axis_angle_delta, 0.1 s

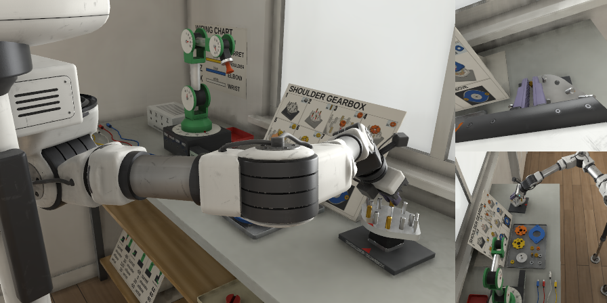R 849 -294 107, 67 -16 -72, -24 -97 0, 9. Base. Camera -10 -605 538, 67 65 -36, 69 -72 0

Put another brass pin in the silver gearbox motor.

position: 0.0 0.0 0.0; gripper: 2.4
base: 0.0 0.0 0.0
